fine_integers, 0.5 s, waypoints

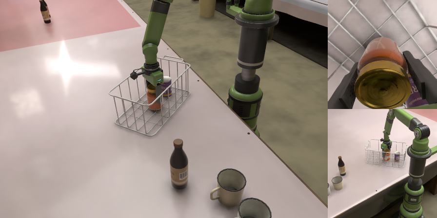R 440 -60 57, 0 0 -100, 21 -98 0, 71. Camera 705 900 723, -24 -77 -59, -94 34 -6
44033,-6021,5743,-31205,-3290,-30,7076

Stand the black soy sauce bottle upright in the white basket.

44027,-6014,5748,-31207,-3297,-34,9584
